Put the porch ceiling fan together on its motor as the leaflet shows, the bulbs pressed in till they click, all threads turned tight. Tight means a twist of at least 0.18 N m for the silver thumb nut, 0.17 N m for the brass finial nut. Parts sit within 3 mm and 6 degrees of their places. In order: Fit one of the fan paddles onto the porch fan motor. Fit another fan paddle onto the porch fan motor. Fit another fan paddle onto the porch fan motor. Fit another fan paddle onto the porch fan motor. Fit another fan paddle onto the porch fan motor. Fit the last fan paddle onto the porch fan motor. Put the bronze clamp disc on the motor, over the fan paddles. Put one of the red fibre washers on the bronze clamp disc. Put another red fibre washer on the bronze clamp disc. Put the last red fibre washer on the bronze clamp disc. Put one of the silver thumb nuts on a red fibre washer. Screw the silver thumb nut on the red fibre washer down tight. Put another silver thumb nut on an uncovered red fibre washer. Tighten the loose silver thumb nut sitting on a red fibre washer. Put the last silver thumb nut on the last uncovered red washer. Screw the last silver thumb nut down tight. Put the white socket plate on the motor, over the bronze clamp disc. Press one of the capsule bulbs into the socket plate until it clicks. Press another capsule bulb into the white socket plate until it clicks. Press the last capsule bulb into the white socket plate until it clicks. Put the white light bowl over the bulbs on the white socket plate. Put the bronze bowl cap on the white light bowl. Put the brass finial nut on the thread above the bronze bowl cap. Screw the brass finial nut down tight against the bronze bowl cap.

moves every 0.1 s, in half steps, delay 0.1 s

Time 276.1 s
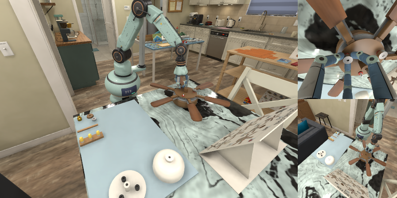C535 R556623459507599487538485409020t500483646i516509647m485510646e490506493

R500500500508606483500
R500500498509606485500
R500500498509608485500
R500500500509606485500
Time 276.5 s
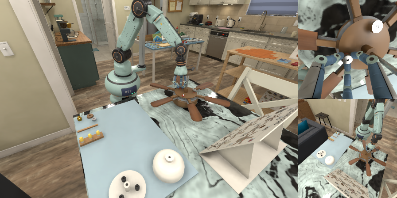C535 R556623459508599487459491409020t500482646i516509647m485509645e490506493

R500498500509608485500i487496493m508494496
R500498498509608485500
R500500500508610483500
R500500500509600485500
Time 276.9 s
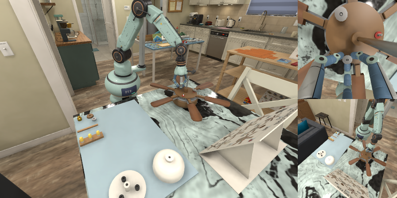C535 R556623459508599487405503469020t500482646i515509646m484509645e490506493

R500498500504560493500
R500500500501522498500
Rt500507497i490496496m507496498
Rt500505497i492497496m505497498
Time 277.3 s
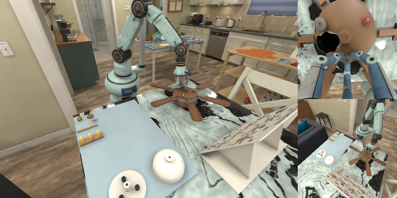C535 R556623459508599487401509507020t500481647i515509646m484509645e490506493

Rt500504498i494498497m504498499
Rt500502499i498499499m502499499
R500500500498496500500t500499500i501500500m499500500
R500500500498492499500t500497500i502502500m497501500
R500498500496484499500t500495500i504502500m496502500
R498498500491450506500t500496500
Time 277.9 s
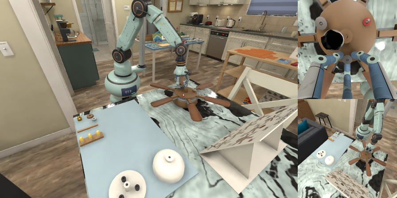C535 R556623459508599486400509504024t500480647i517510647m482510646e489506494

R499498502486412512500t500497500i503502500
R500498502485396514500
R500498500486392516500m499501501
R500500500488392518500i501500500
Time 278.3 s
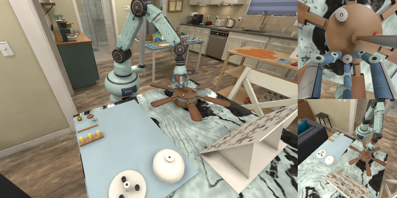C535 R556622459510598483414500450032t500475647i520512646m479511645e489505494

R500500500488392519500i501500500
R500500500488392519500
R500500500488394519500
R500500500488394518500
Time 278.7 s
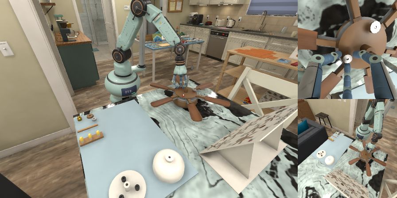C535 R556622459510598483479485403033t500475647i521512646m478512646e488505495

R500500500488394518500
R500500500488394519500
R500500500488394519500
R500502500488394519500
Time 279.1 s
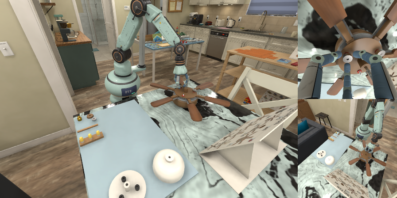C535 R556622459510598483558480421034t500475647i522512646m478512646e488505495

R500500500488394519500
R500500500488394518500
R500500500488394518500
R500500500488394519500
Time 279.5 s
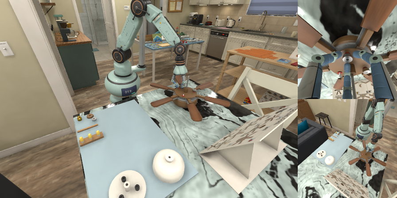C535 R556622459510598483599488490034t500475647i522512646m478512646e488505495

R500500500488394519500
R500500500488394519500
R500500500488392518500
R500500500488394518500
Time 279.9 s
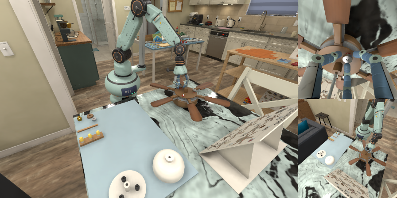C535 R556622459510598483576504565034t500475647i522512646m478512646e488505494

R500500500487392520500
R500500500487392520500
R500500500488394519500
R500500500490394519500
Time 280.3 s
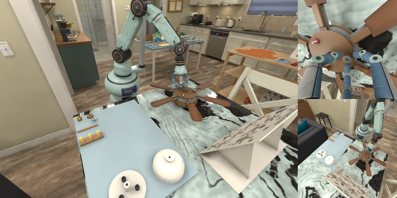C535 R556622459510598483503517598034t500475647i522512646m478512646e488505495

R500502500490392519500
R502502500492394518500
R501502498497400519500
R500502498499438513500
